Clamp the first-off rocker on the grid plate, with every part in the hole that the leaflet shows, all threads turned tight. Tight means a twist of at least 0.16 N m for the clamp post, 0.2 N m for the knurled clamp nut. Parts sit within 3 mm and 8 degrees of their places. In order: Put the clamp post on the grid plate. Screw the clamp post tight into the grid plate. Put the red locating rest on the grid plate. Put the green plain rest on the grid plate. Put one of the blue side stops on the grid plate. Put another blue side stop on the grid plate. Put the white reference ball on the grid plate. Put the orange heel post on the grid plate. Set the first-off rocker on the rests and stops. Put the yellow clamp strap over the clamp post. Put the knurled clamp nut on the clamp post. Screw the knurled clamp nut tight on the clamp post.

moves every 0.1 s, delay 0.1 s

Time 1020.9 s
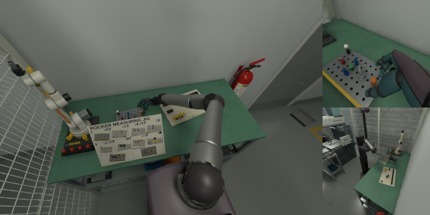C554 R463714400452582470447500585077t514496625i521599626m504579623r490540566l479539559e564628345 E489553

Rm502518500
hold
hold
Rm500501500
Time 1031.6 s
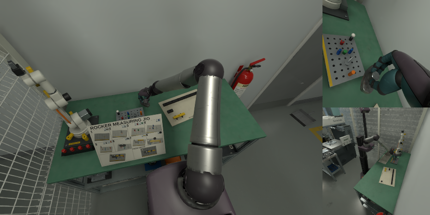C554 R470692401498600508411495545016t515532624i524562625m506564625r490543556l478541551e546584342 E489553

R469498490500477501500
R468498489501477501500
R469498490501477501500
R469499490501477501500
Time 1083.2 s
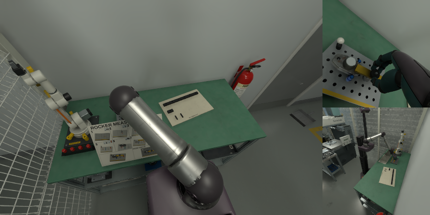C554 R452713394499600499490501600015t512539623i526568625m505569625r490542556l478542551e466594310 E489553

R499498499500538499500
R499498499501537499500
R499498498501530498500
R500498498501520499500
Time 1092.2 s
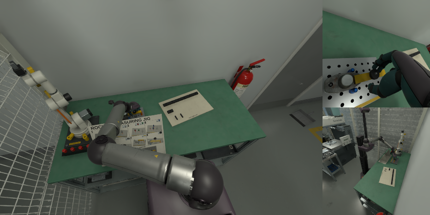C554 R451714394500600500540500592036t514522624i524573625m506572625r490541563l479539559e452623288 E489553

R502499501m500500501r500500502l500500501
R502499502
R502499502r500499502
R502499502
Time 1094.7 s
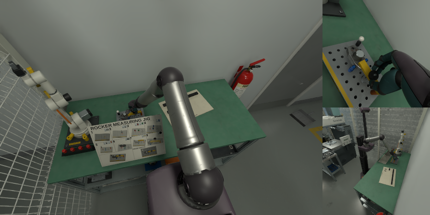C554 R452713395500600501430499571023t515531624i524570626m506568626r490540566l479539560e512590342 E489553

Rt500504500
Rt500500499i500498500
Rt501511496i499491498m500493497r500501499l500500499
Rt503526489i498483495m500485494r500500497l500500497
Rt505538480i497476492m499479490l501500497
Rt505536481r500500497
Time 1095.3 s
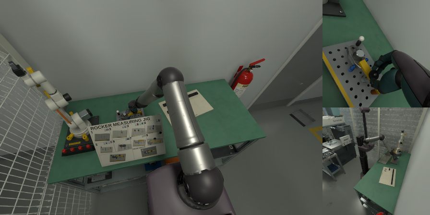C554 R452714394500600500430499571017t515536623i524569626m505567625r490540564l479539557e512590342 E489553

Rr500500497l501501498
R502500498500502500500l500500498
R502500498500510500500r500500497l500500498
R501501497500520500500r500500497l500500498
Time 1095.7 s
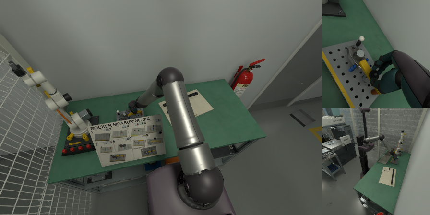C554 R452714394499600500432499574016t514537623i523569626m504567625r491540561l479540555e510589341 E489553

R500501496499530500500
R500501496499537499500r500501497l500501498
R501501497500538499500
R501501497500537499500t512533482m501478490l500501498
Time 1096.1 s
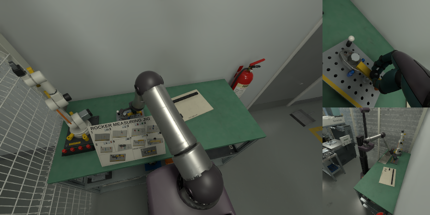C554 R451714394499600500465500594015t507538622i524567625m504569625r491541558l479541552e485587327 E489553

R501500498500533499500t515533482m501477490r499501499
R501499498500529500500e427552422
R501499497501520500500t518533482r499501499l500501499
R501499497
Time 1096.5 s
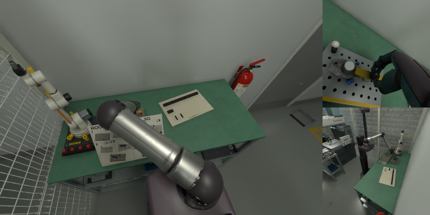C554 R451713394499600500498500600015t506538622i525566625m507570625r490541557l478541551e461599304 E489553

R502499497500505499500t519534482m498476490r500502499
Rt520534481
hold
R502499497499502500500t521535480
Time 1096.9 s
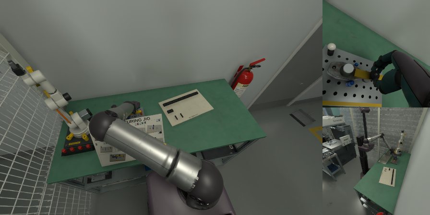C554 R451713394499600501501499600015t507538622i525566625m505569625r490543556l478542551e458602300 E489553

R502500498499510500500
R501500498499520500500
R498499497500528500500t519535480i495477491m500480491
R496499497500531500500m501483492
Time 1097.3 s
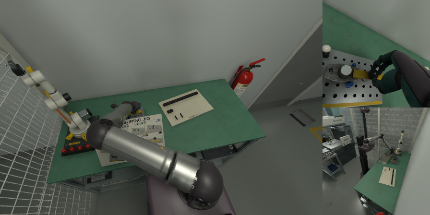C554 R451713394499600500519500598013t511538623i525569626m504564624r490543556l478542551e453613292 E489553

R497499498500525500500
hold
Rt518534480i495474490
hold
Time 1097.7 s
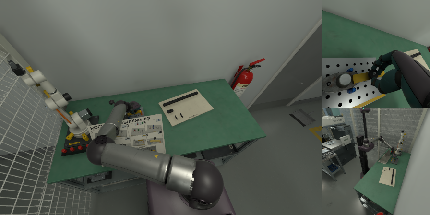C554 R451713394500600500539500592014t512538623i525570626m505564624r490543556l478542551e451623287 E489553

R497499498500501500500
hold
hold
Rt514530485i497476492m500486494
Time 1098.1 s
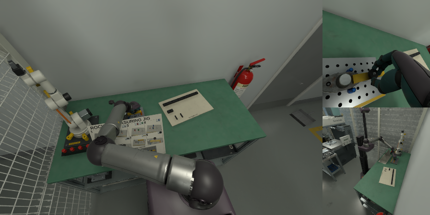C554 R451713394500600500539500592014t513538623i523571626m505564624r490543556l478542551e451623287 E489553

Rt507513496i499490498m500494498
Rt498499500i501501500m500503501
R495499500t498497500i501503500m500506501
Rt499495500i501504500m500507501
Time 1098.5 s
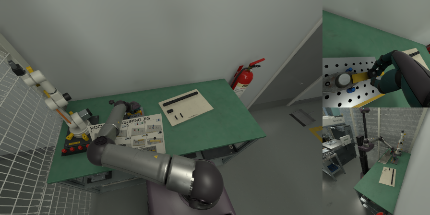C554 R451713394500600500540500592017t512536623i523574626m505564624r490543556l478542551e451624287 E489553

Rt501486501i501506500m500511501r500498504l500499503
Rt502486501m501510501
Rt502490501i500500499m502509500r500498507l501498506
Ri500494499m502503500l500499504
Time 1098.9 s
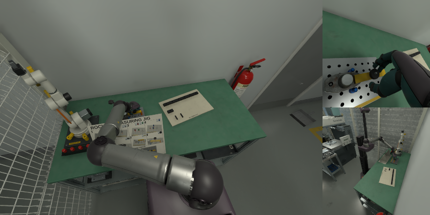C554 R450713394500600500540500592040t514523624i524578626m506576625r490541560l478541554e452624287 E489553

Rm501496500l500500503
R501499500i500496500r500500502l500500502
R501499501r500500502
Ri500498500r500500502
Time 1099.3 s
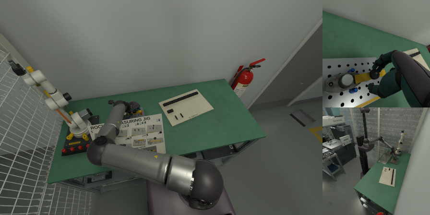C554 R450713394500600500540500592036t515522624i524573625m507573625r490541564l478540558e452624287 E489553

R502499501i500499500m499498500l500500501
R502499502r500500501
R502499502m500499500
R502499502l501499501
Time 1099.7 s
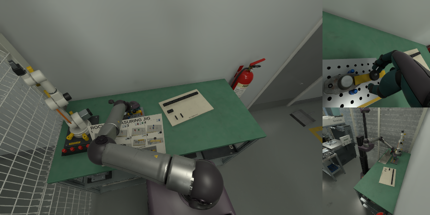C554 R450713395500600500540500592035t515522624i524572625m506571625r490541566l478540559e452624288 E489553

hold
hold
hold
R501490499
R502479499t500494500i500506500m500507500
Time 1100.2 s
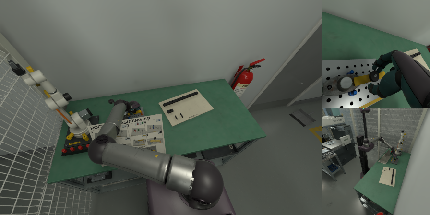C554 R451713395500600500540500592035t515522624i524572625m507571625r490541566l479539559e452623289 E489553

R502464496t500488500i500513500m500513500
R504455491e497469487
R506453479i500507500e495467474
R508457466
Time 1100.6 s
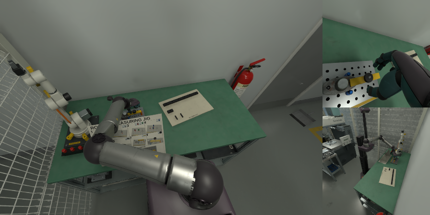C554 R451701394500600500540500592057t514511624i524583625m507583625r490541566l479539560e451613284 E489553

R510465455
R511474448
R512481446
R512485448
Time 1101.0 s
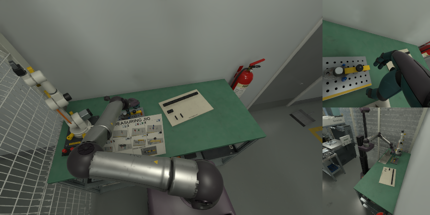C554 R454690379499600501540500592059t514510624i524584625m507584625r490541566l479539559e450602268 E489553

R511489457e504485461
R508492468e504490472
R505495482e502497483
hold
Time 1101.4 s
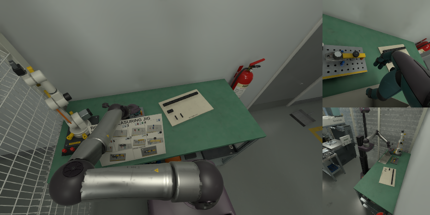C554 R457686365499600501540500592059t514510624i524584625m507584625r490541566l479539559e452596257 E489553

hold
hold
hold
hold
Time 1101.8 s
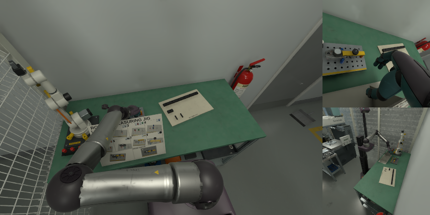C554 R458686364500600500540500592059t514510624i524584625m507584625r490541566l479539559e452597257 E489553

hold
hold
hold
hold
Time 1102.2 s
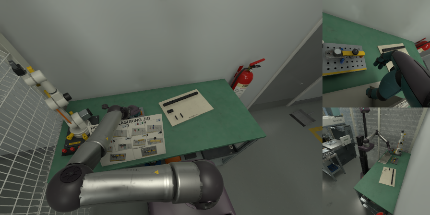C554 R458686364500600500540500592059t514510624i524584625m507584625r490541566l479539559e452597257 E489553

hold
hold
hold
hold
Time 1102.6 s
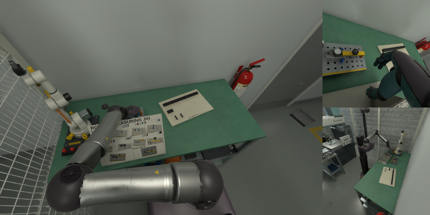C554 R458686364500600500540500592059t514510624i524584625m507584625r490541566l479539560e452597257 E489553

done
